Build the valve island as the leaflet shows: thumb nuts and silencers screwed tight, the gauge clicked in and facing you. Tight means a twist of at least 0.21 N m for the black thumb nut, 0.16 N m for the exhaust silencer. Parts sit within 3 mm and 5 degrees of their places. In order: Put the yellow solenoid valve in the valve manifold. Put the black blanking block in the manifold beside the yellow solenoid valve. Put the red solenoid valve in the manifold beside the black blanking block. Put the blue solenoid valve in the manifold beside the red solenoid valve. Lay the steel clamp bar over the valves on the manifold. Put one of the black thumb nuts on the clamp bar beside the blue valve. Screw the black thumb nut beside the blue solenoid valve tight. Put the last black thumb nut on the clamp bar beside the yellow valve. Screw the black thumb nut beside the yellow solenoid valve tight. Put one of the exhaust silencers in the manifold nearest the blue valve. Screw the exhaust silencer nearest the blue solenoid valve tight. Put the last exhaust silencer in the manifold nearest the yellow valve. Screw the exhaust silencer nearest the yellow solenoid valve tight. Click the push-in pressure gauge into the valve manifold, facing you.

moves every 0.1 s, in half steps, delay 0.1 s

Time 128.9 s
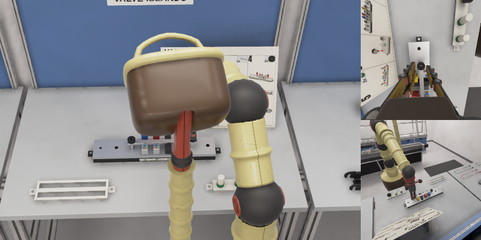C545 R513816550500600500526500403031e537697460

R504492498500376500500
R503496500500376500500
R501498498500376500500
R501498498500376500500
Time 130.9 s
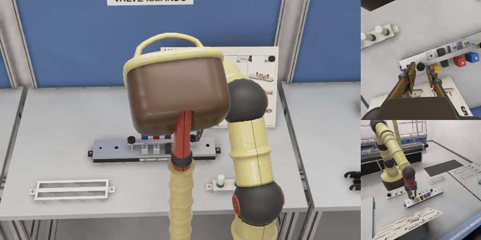C545 R513819550500600500401500511031e537698462

R503510497500472500500
R501502498500488500500
R501496498
hold
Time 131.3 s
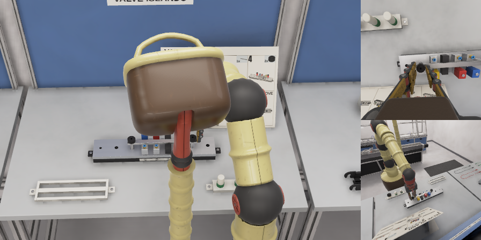C545 R513820550500600500400500498026e537699462

hold
hold
R504496498500548500500
R504496498500596500500
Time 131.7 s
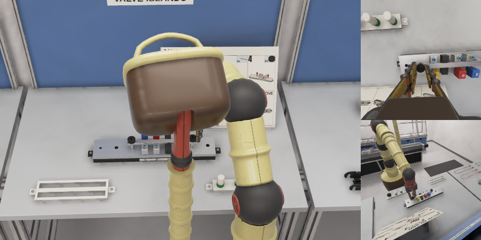C545 R513820550500600500400500509025e537699462

R503496497500620500500
R503496497500622500500
R503496497500624500500
R503496497500622500500
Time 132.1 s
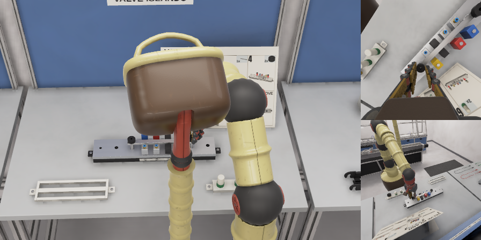C545 R513820550500600500442500582025e537699462

R503496497500622500500
R501496498499622502500
R501496498499622502500
R501496498499622502500
